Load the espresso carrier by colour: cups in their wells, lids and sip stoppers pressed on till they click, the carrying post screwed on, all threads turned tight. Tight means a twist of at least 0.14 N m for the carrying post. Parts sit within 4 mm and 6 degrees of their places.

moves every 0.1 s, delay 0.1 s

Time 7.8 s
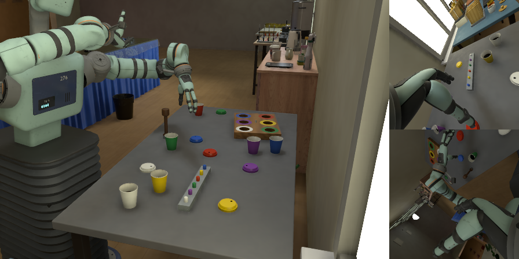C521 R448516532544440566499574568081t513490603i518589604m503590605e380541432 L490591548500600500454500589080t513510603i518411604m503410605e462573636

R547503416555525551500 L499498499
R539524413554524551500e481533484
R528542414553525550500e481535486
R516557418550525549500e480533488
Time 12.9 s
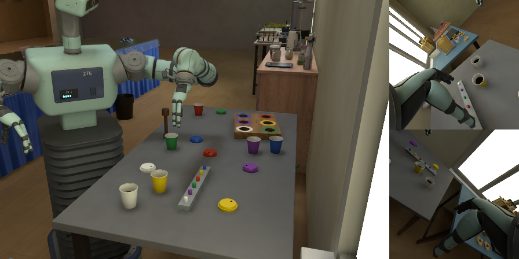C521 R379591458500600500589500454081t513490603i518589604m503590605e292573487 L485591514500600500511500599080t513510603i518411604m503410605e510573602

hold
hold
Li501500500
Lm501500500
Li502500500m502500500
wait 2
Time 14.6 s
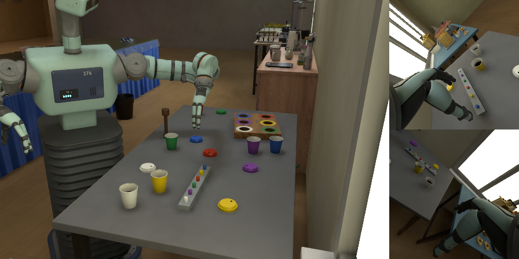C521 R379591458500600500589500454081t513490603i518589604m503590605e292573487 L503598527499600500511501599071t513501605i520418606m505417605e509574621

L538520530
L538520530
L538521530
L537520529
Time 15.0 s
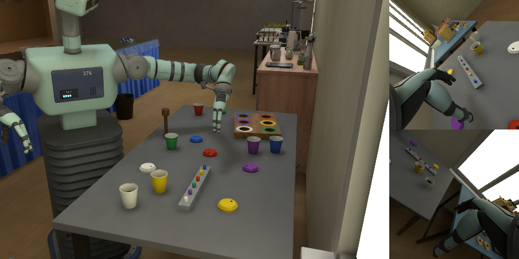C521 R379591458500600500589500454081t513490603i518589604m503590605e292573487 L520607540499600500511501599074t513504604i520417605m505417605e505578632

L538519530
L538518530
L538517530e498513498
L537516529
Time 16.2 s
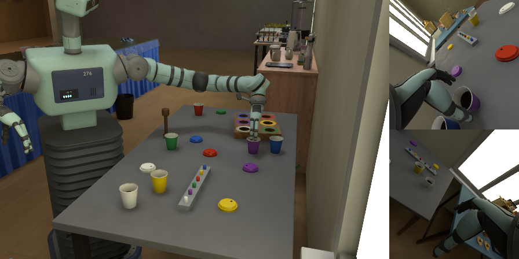C521 R380591458500600500589500454081t513490603i518589604m503590605e292573487 L555624567499600500511500599074t513504604i520417605m505417605e503587633

L499499501t500497500i500504500m500503500
L500504501t500491500i500510500m500508500
L501510500t500487500i500513500m500512500
L501513500t500488500i500513500m500512500
L500512500t500489500i500506500m500511500
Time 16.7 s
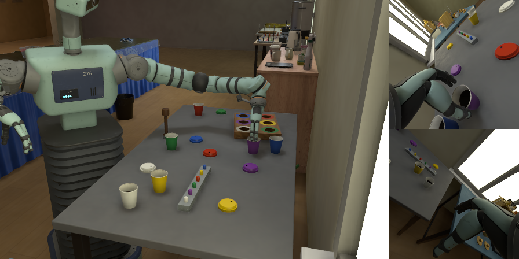C521 R380591458500600500589500454081t513490603i518589604m503590605e292573487 L556627567500600500511500599054t513494605i520429605m505426605e503589631

L499509501t499500500i500501500m500505500
L499507501t500498500i500501500m500500499
Lt500493499i499504500m500501499
Lt501487499i499506500m500504499
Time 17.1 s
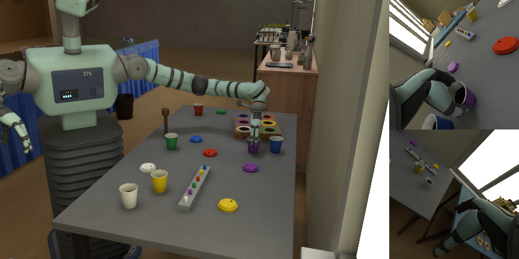C521 R379591458500600500589500454081t513490603i518589604m503590605e292573487 L556632567500600500511500599047t513492605i520431605m505432605e502591631

Lt501487499i499507500m500505500
Lt501487498i500509499m500508499
Lt500487498
Li499509499
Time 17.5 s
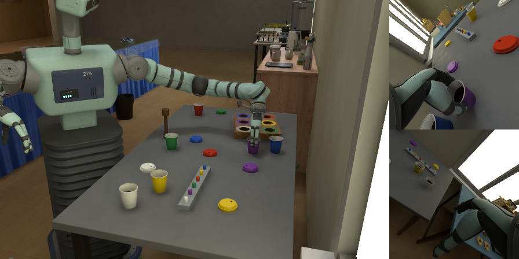C521 R380591458500600500589500454081t513490603i518589604m503590605e292573487 L556632567500600500511500599042t513488604i520434605m505433605e502591631

hold
L499494501t501487498
L499488501
L498479501
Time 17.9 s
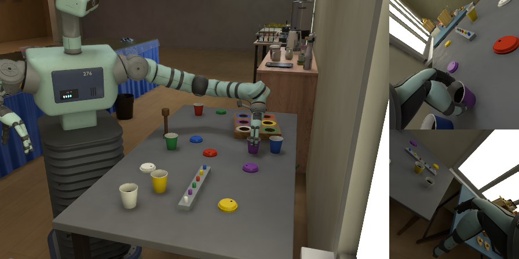C521 R380591458500600500589500454081t513490603i518589604m503590605e292573487 L557631567500600500511500599040t512488604i520435605m505434605e502590631

L498472502
L499471505
L499475509
L498483514
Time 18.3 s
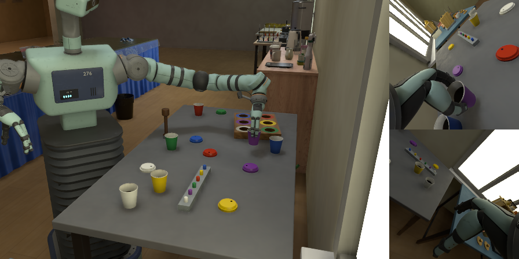C521 R380591458500600500589500454081t513490603i518589604m503590605e292573487 L556621568500600500511500599040t512487604i520435605m505434605e504585633

L498490519
L499495523
L499497528
L498498533
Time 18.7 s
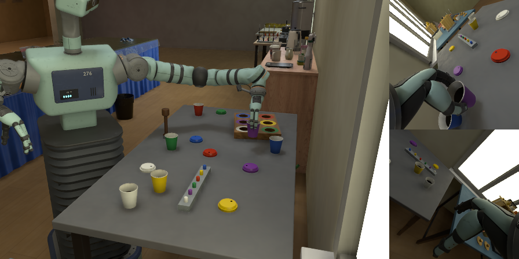C521 R380591458500600500589500454081t513490603i518589604m503590605e292573487 L556617575500600500511500599040t512487604i520435605m505434605e502582639

L498498537
L498498542
L498499546
L498499549
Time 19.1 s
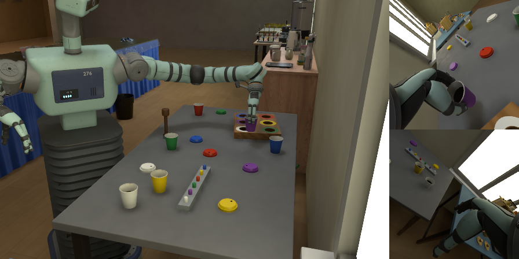C521 R380591458500600500589500454081t513490603i518589604m503590605e292574487 L556616592500600500511500599040t512487604i520435605m505434605e498581648

L498498550
L498498548
L498499544
L498500539
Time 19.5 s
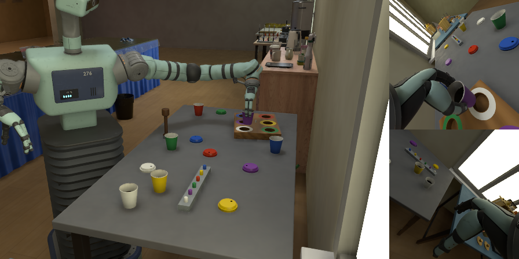C521 R380591458500600500589500454081t513490603i518589604m503590605e292574487 L556616613500600500511500599040t512487604i520435605m505434605e493581656

L498500535
L498501530
L498503525
L498503520
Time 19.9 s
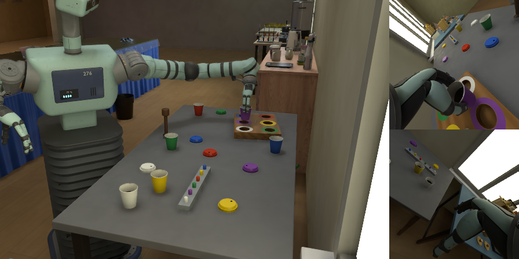C521 R380591458500600500589500454081t513490603i518589604m503590605e292574487 L556617629500600500511500599040t512487604i520435605m505434605e490580660

L499502516
L499500510
L499499506
hold
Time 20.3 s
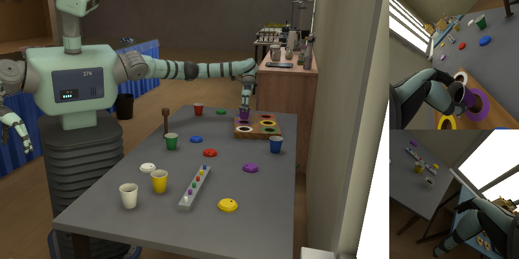C521 R380591458500600500589500454081t513490603i518589604m503590605e292574487 L556619636500600500511500599040t512487604i520435605m505434605e490580661

hold
L498498500
hold
hold
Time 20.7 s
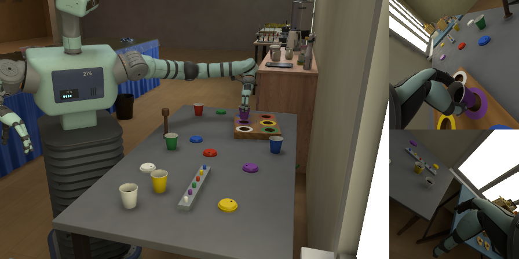C521 R380591458500600500589500454081t513490603i518589604m503590605e292574487 L556619637500600500511500599040t512487604i520435605m505434605e489580661

L499503500
L499509500
L499513501
L498514501
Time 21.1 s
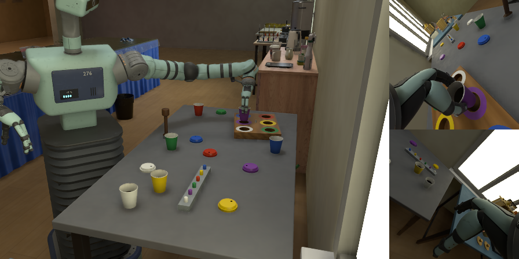C521 R380591458500600500589500454081t513490603i518589604m503590605e292574487 L556622637499600500511500599040t512487604i520435605m505434605e489582660

L498513500
L499511500
L499507500
L499504501
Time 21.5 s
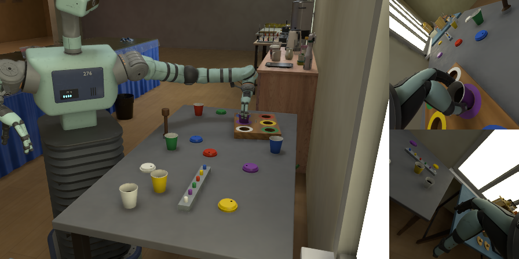C521 R380591458500600500589500454081t513490603i518589604m503590605e292574487 L556628636499600500511500599040t512487604i520435605m505434605e489585659

hold
hold
hold
L499498500t501491499i500505499m500504499
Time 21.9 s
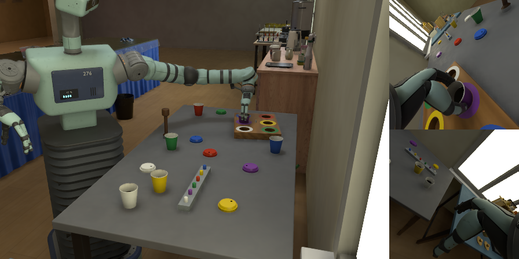C521 R379591458500600500589500454081t513490603i518589604m503590605e292574487 L555630637500600500511500599040t512487604i520435605m505434605e489585659

Lt500497500i500502500m500502500
Lt500501500i500499500m500499500
Lt500501500i500498500m500498500
L498497500t500501500i500498500m500498500
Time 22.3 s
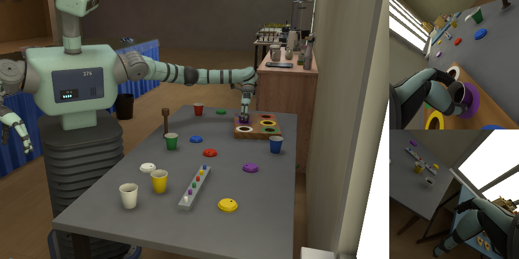C521 R380591458500600500589500454081t513490603i518589604m503590605e292574487 L556629637499600500511500599042t512489604i520434605m505434605e489585659

L499496500t500502500i500498500m500498500
L499490501t500505500i500494500m500494500
L499482501t500511500i500489500m500489500
L498477500t500513500i500486500m500486500
